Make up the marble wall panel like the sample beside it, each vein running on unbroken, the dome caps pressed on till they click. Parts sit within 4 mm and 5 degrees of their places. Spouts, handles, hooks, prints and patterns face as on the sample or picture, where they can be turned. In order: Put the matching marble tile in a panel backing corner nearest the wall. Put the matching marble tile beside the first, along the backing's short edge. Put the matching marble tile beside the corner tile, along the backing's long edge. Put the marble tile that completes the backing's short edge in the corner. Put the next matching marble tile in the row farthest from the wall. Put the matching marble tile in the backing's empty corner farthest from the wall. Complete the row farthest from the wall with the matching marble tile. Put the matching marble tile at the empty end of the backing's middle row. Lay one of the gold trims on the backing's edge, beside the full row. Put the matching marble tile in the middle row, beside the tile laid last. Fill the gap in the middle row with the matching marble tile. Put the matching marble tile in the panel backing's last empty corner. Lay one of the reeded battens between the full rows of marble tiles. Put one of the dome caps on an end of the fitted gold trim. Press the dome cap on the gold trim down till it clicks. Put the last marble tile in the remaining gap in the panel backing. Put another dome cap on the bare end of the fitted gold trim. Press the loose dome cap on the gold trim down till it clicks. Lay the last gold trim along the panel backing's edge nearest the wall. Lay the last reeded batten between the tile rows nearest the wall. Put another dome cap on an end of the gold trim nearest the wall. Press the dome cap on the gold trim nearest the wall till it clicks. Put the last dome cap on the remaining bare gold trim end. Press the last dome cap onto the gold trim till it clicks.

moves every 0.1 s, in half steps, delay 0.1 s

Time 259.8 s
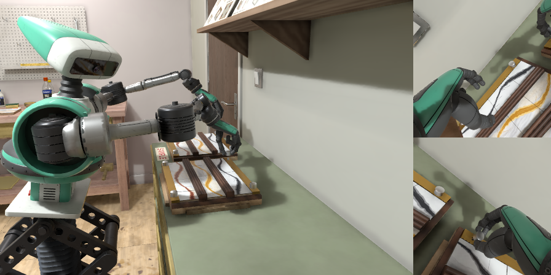C514 R516591557504600500597496522015t515532625i524562626m507562625r490542557l478542552e478542466 L499571620500600501401500511065t515493624i524413625m506413625r490460566l479460559e395541623

R500518500r500499502l501499502
R500514500t501506498m500498499r500499502
R500510500t501509498i499495499m500497499r500501500
R499508498r500501498l500500499
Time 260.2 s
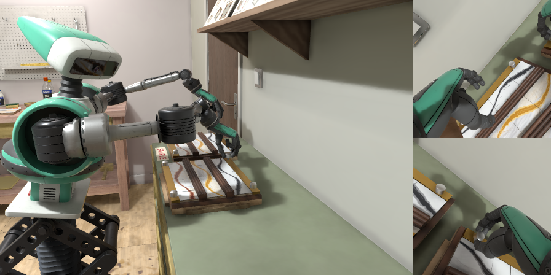C514 R516594557504600500597496523015t515532624i524562626m507562625r490541559l479541554e478543466 L499571620500600501401499511065t515493624i524413625m506413625r490460566l479460559e394541623

Rt501509498i499494498m499496499l500501498
Rr500501497
Rt501507498i499495498l500501498
Rt501506498m500497499r500500499l500500499
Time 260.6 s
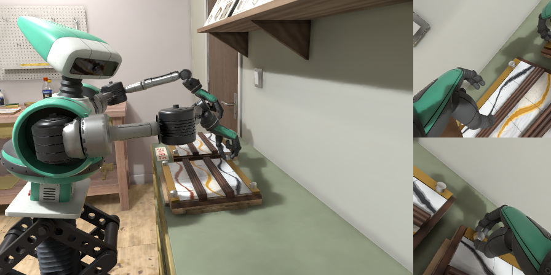C514 R516595557504600500597496523014t515533624i524562626m506562625r490542557l478541552e478544465 L499571620500600501401500511065t515493624i524413625m506413625r490460566l479460559e394541623

R500500500t501505499i500497499m500498499
Rt500502500i500499500m500499500l500500501
R498502501t499500500i500501500m500501500
Rt500499500m500502500
